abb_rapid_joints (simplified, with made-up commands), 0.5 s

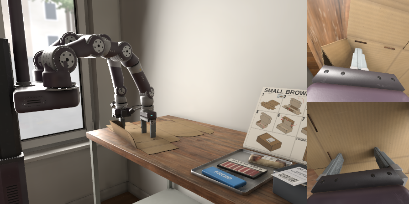R joints -19 70 15 63 0 31 20, 517 -31 15, 0 0 -100, 2 100 0, 94. L joints -12 54 26 89 0 11 -78, 425 110 21, 0 0 -100, 100 -1 0, 0. Torso joints 855. Base. Camera -128 -1233 411, 49 86 -16, 87 -50 -3
T_ROB_R: MoveAbsJ [-19.1,70.5,14.7,63.1,-0.1,31.5,20.3], v10, fine, tool0;
T_ROB_R: g_MoveTo 93.7;
T_ROB_L: MoveAbsJ [-12.3,54.1,26.0,89.4,0.0,10.6,-78.4], v10, fine, tool0;
T_ROB_L: g_MoveTo 0.0;
Set_torso [855.4];
Set_base [0.0,0.0,0.0];

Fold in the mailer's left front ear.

T_ROB_R: MoveAbsJ [-19.0,71.9,14.8,62.3,0.1,31.1,19.9], v20, fine, tool0;
T_ROB_R: g_MoveTo 94.0;
T_ROB_L: MoveAbsJ [-15.1,52.8,27.3,91.4,1.8,8.8,-77.4], v50, fine, tool0;
Set_torso [854.6];
Set_base [-0.1,0.0,0.0];
